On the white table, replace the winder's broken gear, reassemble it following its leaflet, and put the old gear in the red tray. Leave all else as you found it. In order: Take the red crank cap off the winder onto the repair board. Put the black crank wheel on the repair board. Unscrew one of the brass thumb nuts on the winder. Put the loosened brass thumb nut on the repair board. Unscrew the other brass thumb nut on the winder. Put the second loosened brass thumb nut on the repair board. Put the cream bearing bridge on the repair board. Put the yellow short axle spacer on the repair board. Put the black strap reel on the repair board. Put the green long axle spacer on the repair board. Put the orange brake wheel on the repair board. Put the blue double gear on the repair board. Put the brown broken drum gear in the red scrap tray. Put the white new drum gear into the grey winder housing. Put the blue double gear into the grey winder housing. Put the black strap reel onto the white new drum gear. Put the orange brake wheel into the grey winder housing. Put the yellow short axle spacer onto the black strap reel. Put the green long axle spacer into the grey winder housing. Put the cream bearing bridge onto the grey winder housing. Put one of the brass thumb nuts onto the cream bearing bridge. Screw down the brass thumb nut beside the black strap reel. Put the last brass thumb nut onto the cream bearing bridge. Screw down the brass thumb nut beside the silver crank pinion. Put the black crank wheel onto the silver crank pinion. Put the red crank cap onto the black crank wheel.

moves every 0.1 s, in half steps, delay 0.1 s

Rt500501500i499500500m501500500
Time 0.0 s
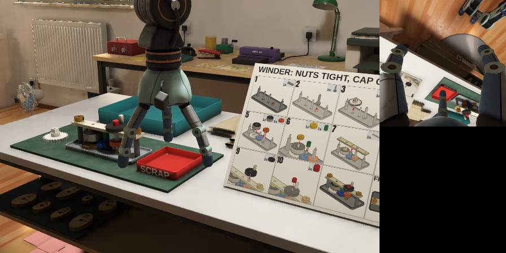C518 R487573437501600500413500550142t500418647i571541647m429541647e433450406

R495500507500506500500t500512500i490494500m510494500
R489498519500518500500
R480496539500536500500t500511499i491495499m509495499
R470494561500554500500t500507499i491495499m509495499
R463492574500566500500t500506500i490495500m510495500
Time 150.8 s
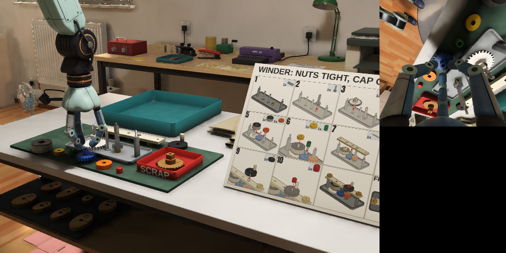C518 R430600524500600500548500588023t500480647i517510647m483510647e406463488

R500520500
R500516500
hold
R500502500
Rt500506500i496497500m504498500
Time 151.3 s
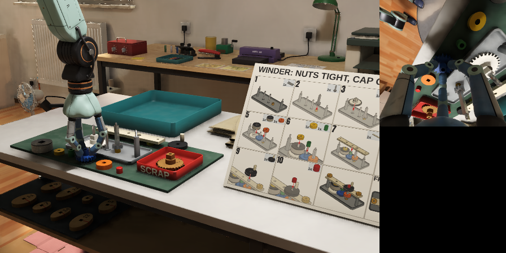C518 R430605524499600500548500588023t500480647i517510647m483510647e408465490

hold
Rt500506500i496497500m505497500
Rt500506500i495497500m505497500
Rt500506500m505497500
Rt500502499i498499499m502499499
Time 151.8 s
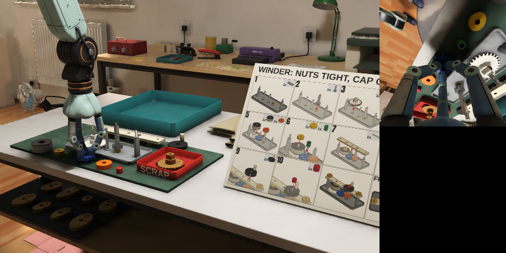C518 R430604524500600500548500588012t500487648i513507647m487508648e408465490

Rt500505497i494497497m507496496
Rt500508495i490494494m511494493
Rt500510495i488493493m512493493
Rt500509495
hold
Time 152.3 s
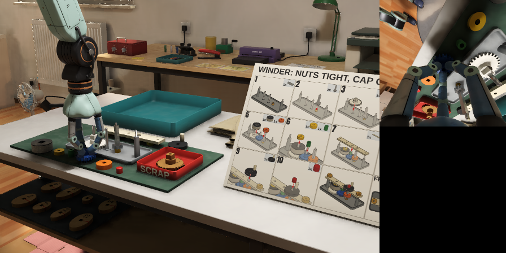C518 R430605524500600500548500588010t500488647i512507647m488507647e408465490

hold
R499490502
R502476505
R512458519501500498500
R522446533
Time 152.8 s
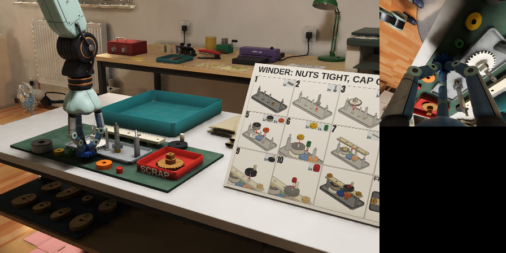C518 R431600526500600500548500588010t500488646i512507647m488507647e406463488

R530442547
R535444557
R534454554
R529468544
R521484531
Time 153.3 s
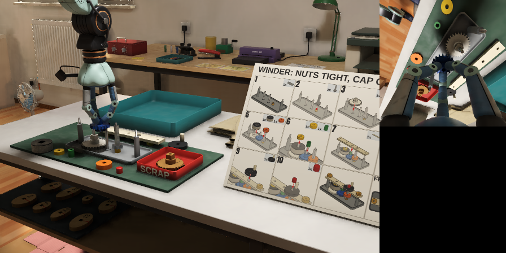C518 R439587538500600500548500588010t500488646i512507647m488507647e405462487

R513498517
R506502508
hold
hold
hold
R501502498503500499500
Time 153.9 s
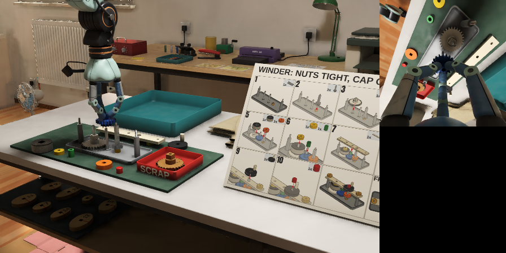C518 R441586542500600500548500588010t500488646i512507647m488507647e407464489

R499506497504500499500
R499508497504502501500
R501510498
R501512498502500501500
R500512500
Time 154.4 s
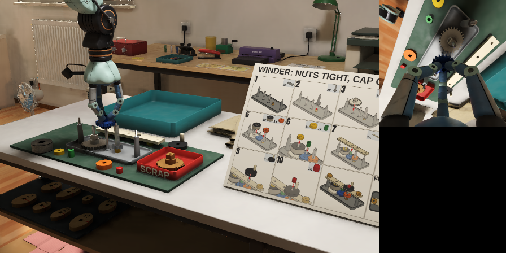C518 R441588541500600503548498588010t500488646i512507647m488507647e407464489

R500510500
R500510500
R500512500
R500512500
R500512500
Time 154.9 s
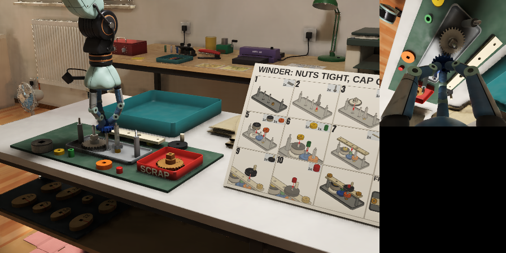C518 R441591541500600503548497588010t500488646i512507647m488507647e408465490

R500512500
R500512500
R500510500
R500510500t500505498i491496495m508496496
R500512500
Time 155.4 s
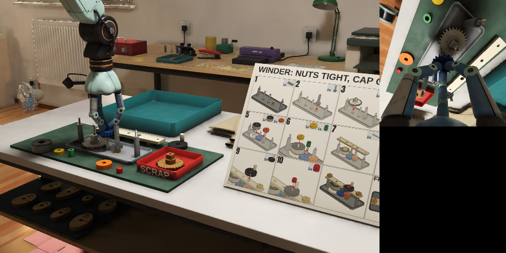C518 R441594541500600503548497588010t500488646i512507647m488507647e409467491

R500512500
R500510500
R500512500
R500512500
R500512500
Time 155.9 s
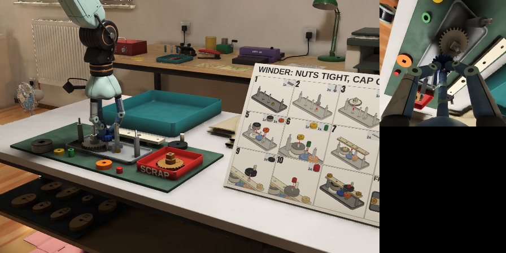C518 R441597541500600503548497588011t500488647i512507646m488507647e410469492

R500510500
R500510500
R500512500
R500512500
R500510500
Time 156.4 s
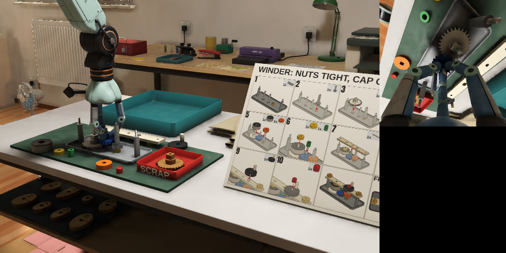C518 R441600541500600503548497588011t500488647i512507646m488507647e411470493

R500510500
R500512500
hold
hold
Rt500507497i490495495m509495495
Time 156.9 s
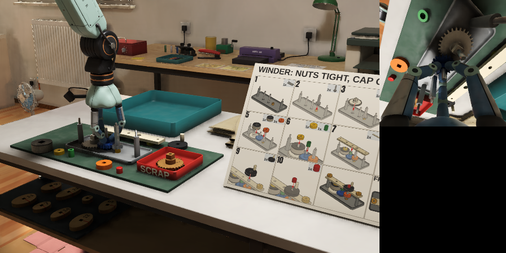C518 R441603541500600503548497588011t500488647i512507646m488507647e411472495

Rt500506497i491496495m508496496
Rt500504498i494497497m505497497
Rt500501499i498499499m502499499
Rt500498500i501500500m499501500
Rt500496500i503502500m497502500
Rt500493500i504503500m495503500
Rt500493500i505503500m495503500
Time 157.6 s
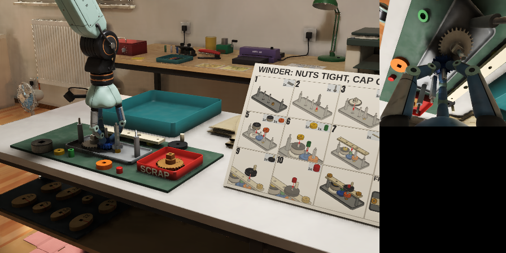C518 R441603541500600503548497588016t500485647i514508647m486508647e411472495

Rt500496500i503501500m497501500
Ri501500500
R500496500
R500484500
R500470500
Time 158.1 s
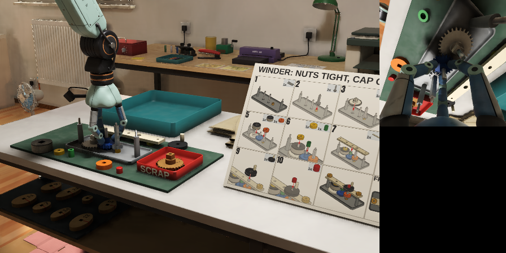C518 R441601541500600503548497588024t500480647i518510646m482510647e411471494

R500452500
R496440501t500493500i506504500m494504500
R482446502t500481500i516510500m484510500
R463464504498502499500t500481500i517510500m483510500
R433488508497504501500
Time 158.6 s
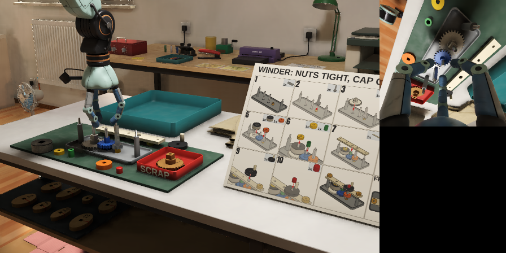C518 R437589542501600503549497587053t500464647i529517647m471517647e405463489

R411508511497504501500
R400520511498504499500t500498500
R397528510498504499500
R397532510497504501500
R400532511
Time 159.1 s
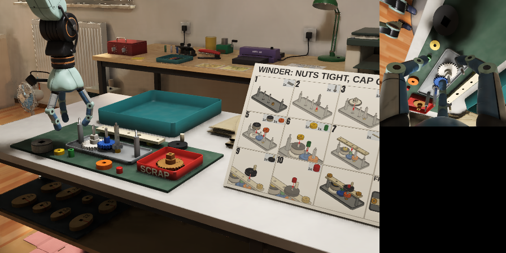C518 R413593544501600501552499586065t500459647i535520647m465520647e397462492

R412534509499502502500
R432536505499502502500
R458532504499502502500
R480524503
hold
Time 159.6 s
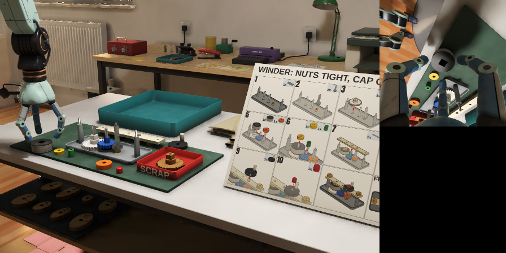C518 R395602546500600500553500585066t500459647i535520647m465520647e389466499

hold
R500500500
hold
R500502500
R500512500
R500522500500502500500
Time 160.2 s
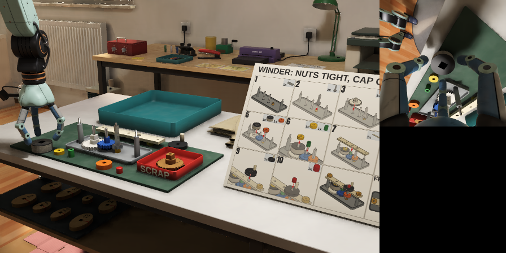C518 R395603546500600500553500585066t500459647i535520647m465520647e389467500

R502524501
R500520500
R500510500
hold
Rt500502500i499499500m501499500
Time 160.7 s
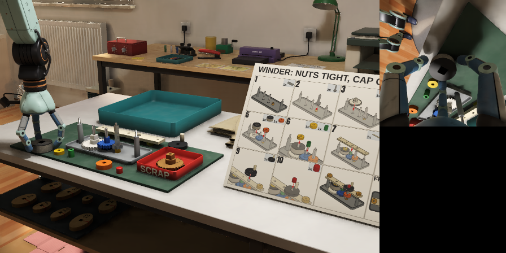C518 R395608546500600500554500584066t500459647i535520647m465520647e389470503

Rt500505500i496498500m504497500
Rt500505500
Rt500505500i496498500m505498500
Rt500506500i496497500m505498500
Rt500506500i496497500m505498500
Rt500501500i499499500m500499500
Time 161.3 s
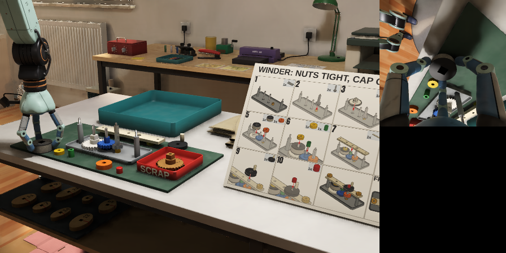C518 R395608546500600500554500584054t500466647i531518647m470518647e389470503

Rt500505498i494497498m506496498
Rt500509497i489494496m511493496
Rt500512496i485492495m515491494
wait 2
R500486500
R502466501
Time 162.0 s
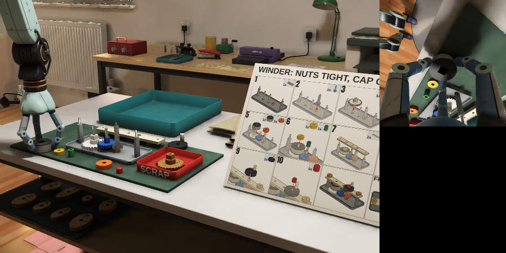C518 R395608546500600500554500584051t500467646i529517646m471517646e389470503

R516442502
R533424501
R563426503
R585442505
R600462506501500498500
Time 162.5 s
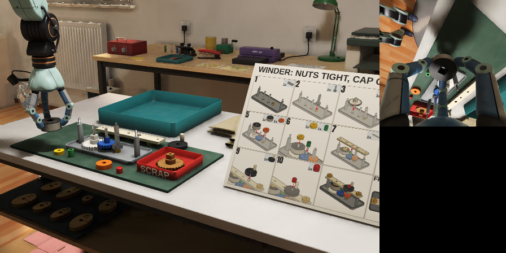C518 R405591547500600501554500584051t500467646i529517646m471517646e391462494

R605476508
R593492506
R579500505
R552510502
R525514501
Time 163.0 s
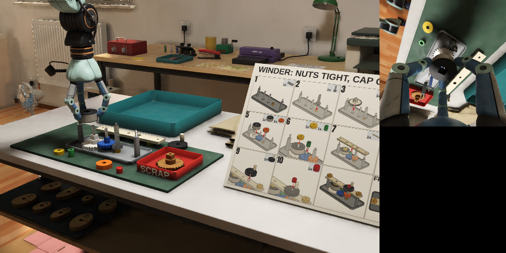C518 R429587548500600501554499584051t500467646i529517646m471517646e401463492

R508512501501502498500
R502504501m515493495
hold
hold
R500502500
R500506500499500502500
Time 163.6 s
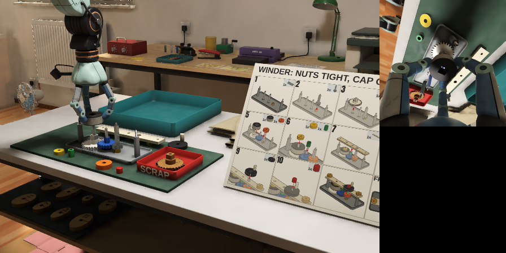C518 R431589548501600501555499584051t500468646i529517646m471517646e403465493

R500510500499500504500
R500512500
R500512500
R500512500
R500510500
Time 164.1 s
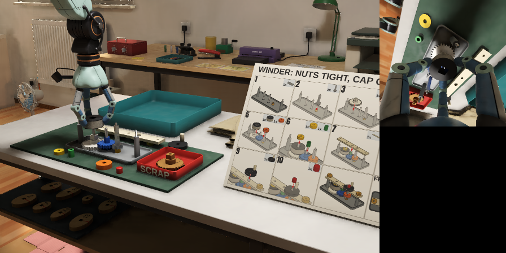C518 R431592548499600500555500584051t500468646i529517646m471517646e404467494

R500510500
R500512500
R500512500
R500510500
R500510500
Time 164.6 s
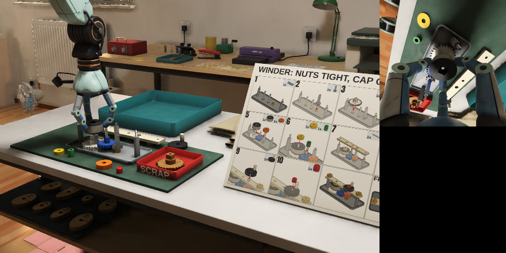C518 R431595548499600500555500584051t500468646i529517646m471517646e405469496

R500512500
R500512500
R500510500
R500510500
R500512500
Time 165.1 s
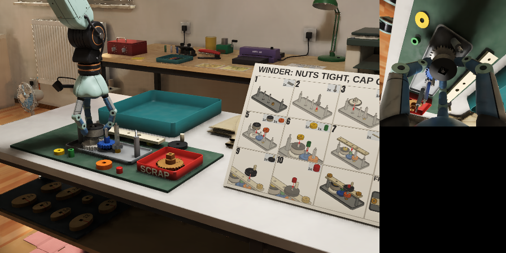C518 R431598548499600500555500584051t500468646i529517646m471517646e405470497

R500512500
R500512500
R500510500
hold
hold
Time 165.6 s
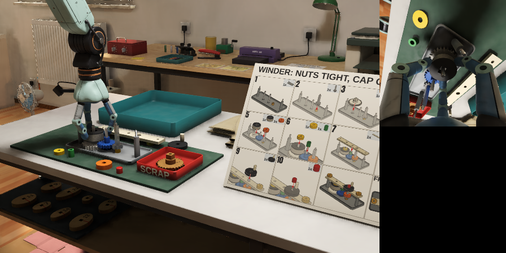C518 R431601548499600500555500584052t500467646i530517646m470518646e406472498

hold
Rt500508498i490495497m510494497
Rt500502499i497498499m503498499
Rt500499500i501501500m499501500
Rt500497500i503502500m497502500
Rt500494500i504503500m496503500
Rt500492500i506503500m494503500
Rt500495500i503502500m496502500
hold
R500498500
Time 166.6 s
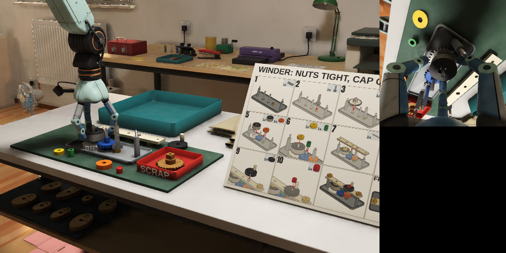C518 R431601548499600500555500584066t500459646i535521646m465521646e406472498

R500486500
R501470498
R502448494500502500500
R505438485498506499500t500505500i496497500m504497500
R511452468498508499500
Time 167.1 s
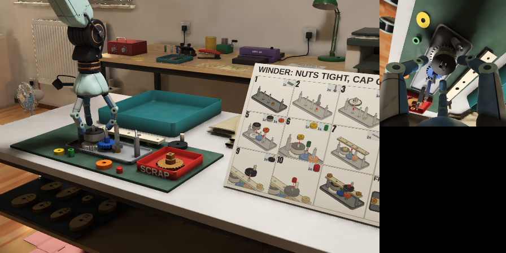C518 R431595548500600501555500583066t500459646i535521646m464521646e405468495

R518476449500508500500t500505500
R524508432500510500500t500505500i496498500m504498500
R529534419500510500500i496498500m504498500
R530548415498510499500t500502500
R532552418498512499500t500506498i492496498m507496498
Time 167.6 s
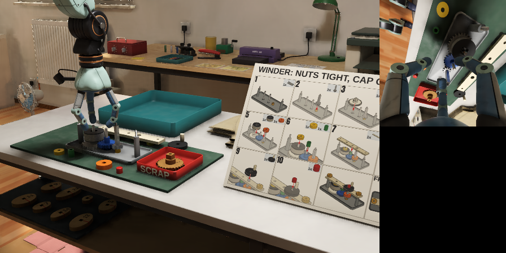C518 R437592533500600501562500578052t500467646i530517646m470517646e406462486

R526550428500510500500t500502500i498499500m502498500
R521544442500508500500t500499501i501500501m500500501
R513532462498506499500t500497501
R507522481498504499500
R503510492
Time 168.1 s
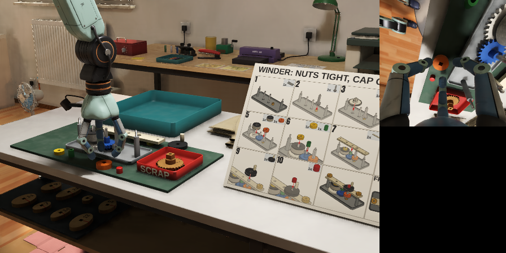C518 R443604515500600500568500573047t500468647i527516647m472516647e414465485

hold
hold
R499502502
R499512502
R500522500500498500500
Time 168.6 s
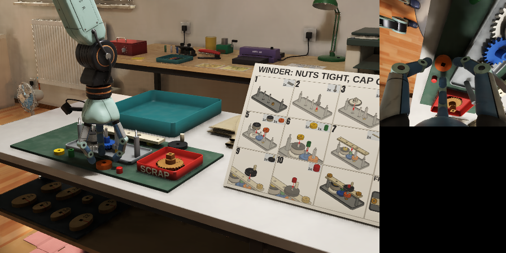C518 R443606514500600500569500572049t500467646i528516647m472516647e416467485

R500524500
R500518500
hold
hold
Rt500505500i495497500m505497500
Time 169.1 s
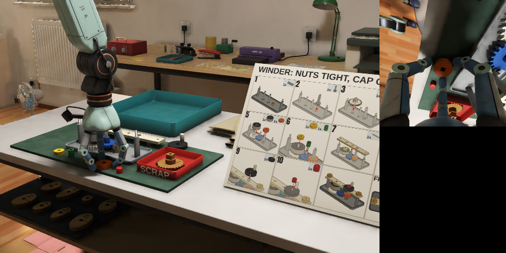C518 R443610514500600500568500573049t500467646i528516647m472516647e417469487

hold
Rt500505500i495497500m505497500
Rt500505500i495497500m505497500
Rt500505500i495497499m505497499
Rt500501500i497499499m502499499
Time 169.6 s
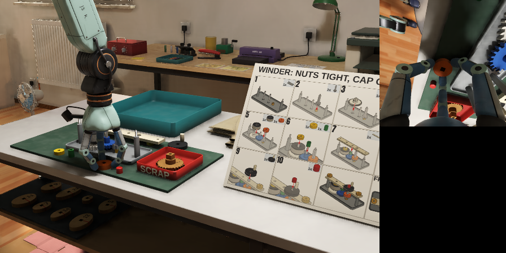C518 R443610514500600500568500573037t500474647i523513647m477513647e417469487

R500502500t500503498i493497497m506497497
Rt500507497i489494495m510494495
Rt500509497i487493495m513493495
Ri488493495
Rt500508497
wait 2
R499486502
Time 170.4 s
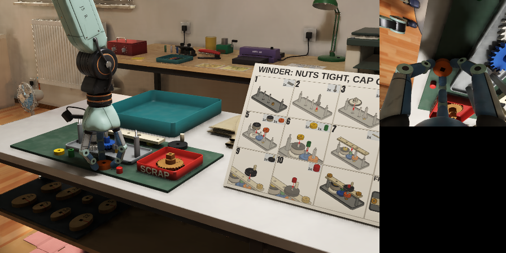C518 R443610514500600500568500573035t500474646i522512647m478512647e417469487

R501468504
R505444521
R510424542
R516420563500500500500
R517426572
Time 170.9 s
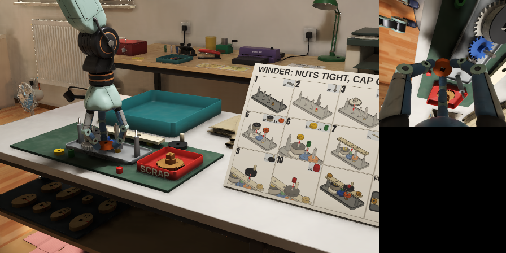C518 R445594523500600500568500573035t500474646i522512647m478512647e411462484

R517440570
R515458560503500499500
R510484542
R505502521
R503506510
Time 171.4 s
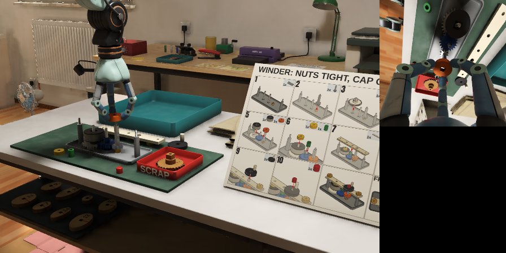C518 R449586536501600501568499573035t500474646i522512647m478512647e410463486

hold
hold
hold
R500504500499500502500
R502506501497500503500
R502510501
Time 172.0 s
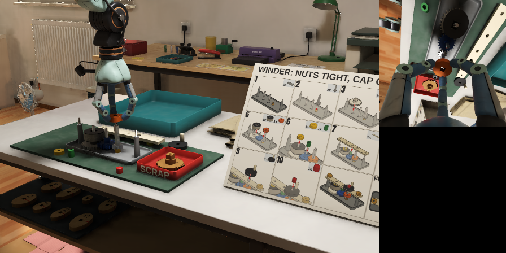C518 R449586537500600501568499573035t500474646i522512647m478512647e410464486

R502512501
R500512500
R500510500
R500510500
R500512500
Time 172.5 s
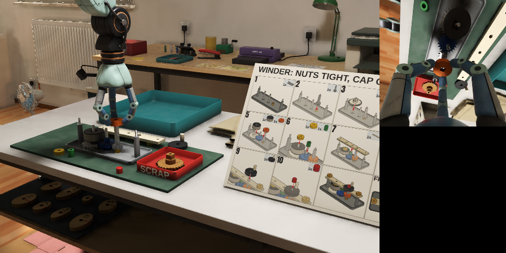C518 R449589537499600500568501573035t500474646i522512647m478512647e411466488

R500512500
R500512500
R500512500
R500510500
R500510500
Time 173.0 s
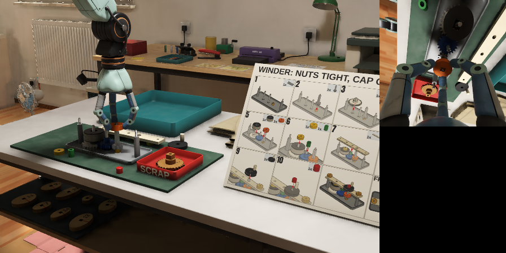C518 R449593537499600500568501573035t500474646i522512647m478512647e412468489

R500510500
R500512500
R500512500
R500512500
R500510500
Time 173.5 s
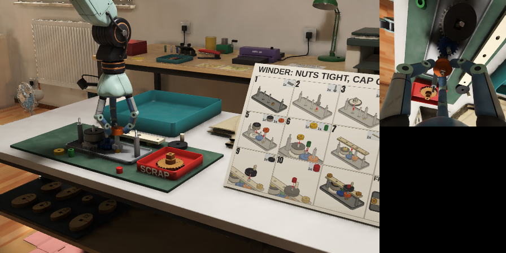C518 R449596537499600500568501573035t500474646i522512647m478512647e413469490

R500510500
R500512500
R500512500
R500512500
R500510500
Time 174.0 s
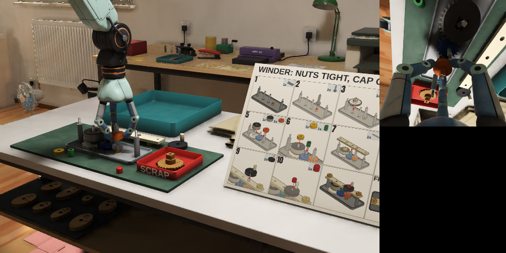C518 R449598537499600500568501573035t500474646i522512647m478512647e414471491

R500510500
R500512500
R500512500
R500510500
R500510500
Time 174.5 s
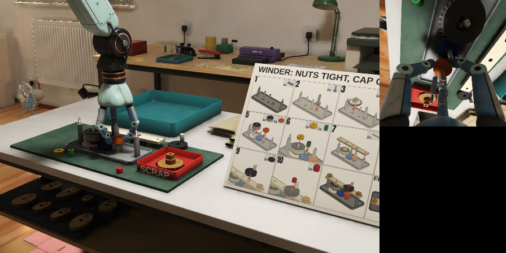C518 R449601537499600500568501573035t500474646i522512647m478512647e415473493

R500508500
hold
hold
Ri490495496m510494496
Rt500504499i495498499m505497499
Rt500499500i501500500m499500500
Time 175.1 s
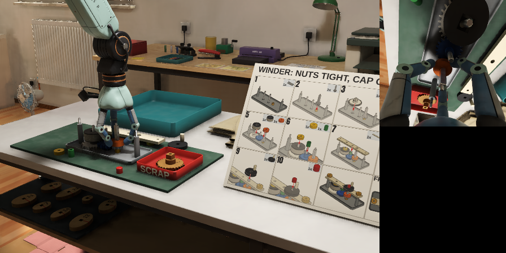C518 R449603537499600500568501573035t500474646i522512647m478512647e415474493

Rt500497500i502501500m498501500
Rt500495500i504502500m496502500
Rt500494500i505503500m494504500
Rt500496500m496503500
hold
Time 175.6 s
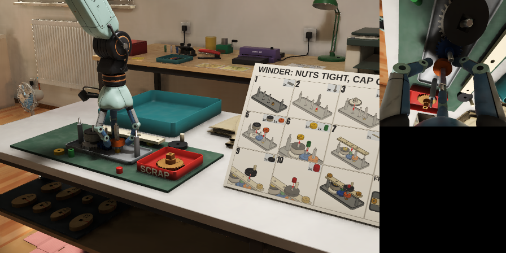C518 R449603537499600500568501573046t500468647i527515647m473515647e415474493

hold
R500492500
R500478500t500502500i497499499m503498499
R498454499500498500500t500505500i495498499m505497499
R494430500500494500500i495498500
R483424500500494500500t500501500i498499500m502499500
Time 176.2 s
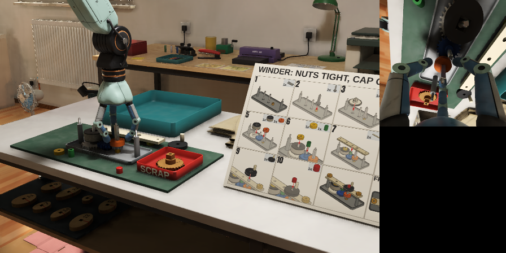C518 R449596537499600500568500574043t500470646i526515646m475514646e412468489

R468436501500494500500t500504499i494497498m506497498
R452464504500494500500t500501500i498499500m501500500
R437494503499494502500t500505499i494496498m505497498
R427524503499492502500t500500501i502501501m498501501
R420544505500492500500
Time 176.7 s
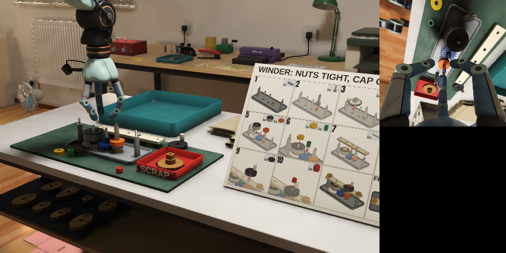C518 R437586537499600500563500578032t500475646i520512645m479512645e404461487

R413554505500492500500
R411556504500490500500t500499500
R420552503500492500500
R433544504500494500500
R451532501500494500500
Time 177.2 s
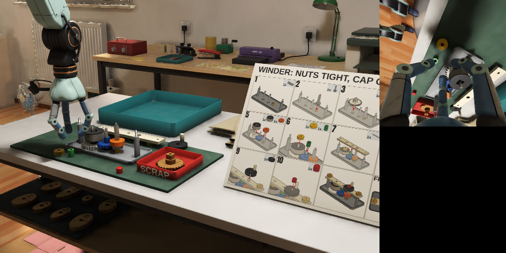C518 R416599539500600500557500582037t500473647i523513646m477513646e398464494

R470520500
R485510501
hold
hold
hold
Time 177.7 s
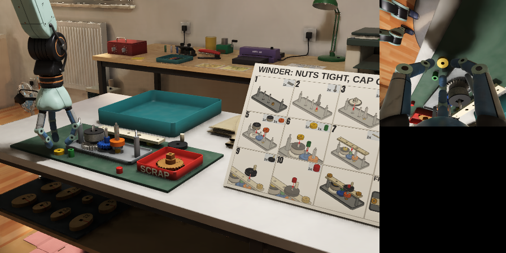C518 R408604539500600500555500584038t500473647i523513646m477513646e396466497

hold
R500506500
R500516500
R500524500
R500526500
